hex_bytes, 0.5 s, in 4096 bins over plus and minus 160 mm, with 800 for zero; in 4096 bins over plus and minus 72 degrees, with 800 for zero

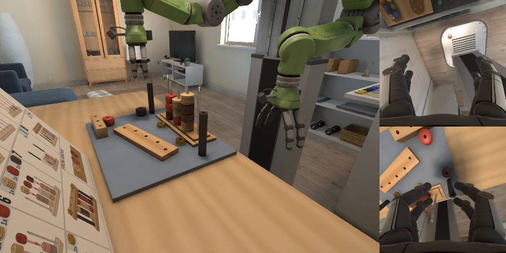R -177 131 728, 1 100 -1, -23 1 97, 44, tips 18 -30 147, 18 30 147, -18 30 146, -18 -30 147. L 274 287 556, 0 100 0, -28 0 96, 126, tips 18 74 147, 18 -74 147, -18 -74 147, -18 74 147. Base. Camera 1095, 0 43 90, 100 0 0

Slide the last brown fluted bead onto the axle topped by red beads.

8848A6C637FA801755A728008008008008008008008008008008008008038037FF800800800000800800800800800800800800800800800800800800800
